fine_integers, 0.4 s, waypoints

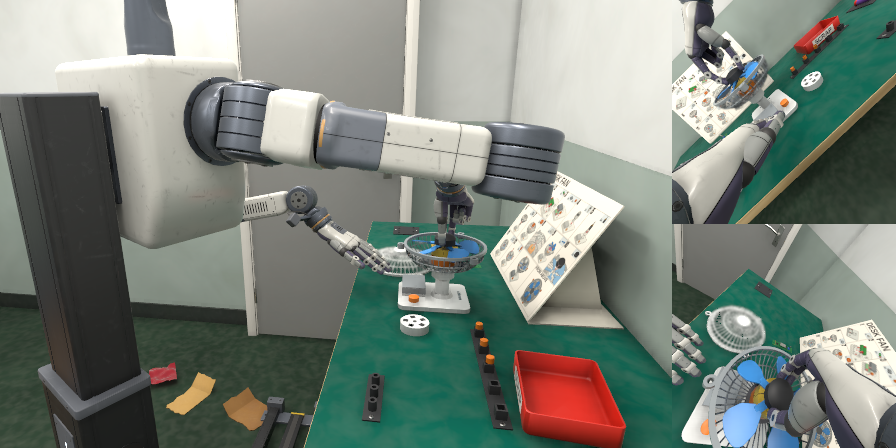R 573 -257 1031, 0 0 -100, 95 30 0, 41, tips 16 19 124, 23 74 126, 6 75 125, -9 41 58, -21 41 53. L 475 -44 907, 3 -8 -100, -37 93 -9, 29, tips 56 -104 74, 26 -141 100, 4 -153 102, -18 -145 97, -40 -122 85. Base. Camera -334 -716 1356, 72 63 -29, 65 -76 -1
57269,-25652,103066,18516,25370,-75,4062,1561,1861,12447,2343,7392,12567,586,7454,12525,-949,4069,5803,-2136,4052,5296,47462,-4387,90658,-5841,30693,-1350,2863,5593,-10363,7448,2618,-14110,10007,423,-15341,10213,-1777,-14499,9709,-3954,-12248,8495,0,0,0

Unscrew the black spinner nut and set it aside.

57332,-25691,103058,9130,30107,-49,2557,1605,3125,12235,2268,6774,12467,596,6744,12340,-1050,4168,5602,-2136,4152,5096,47518,-4333,90689,-5842,30690,-1349,2888,5602,-10357,7450,2643,-14364,9628,432,-15355,10197,-1769,-14497,9713,-3984,-12330,8531,-4,2,-1
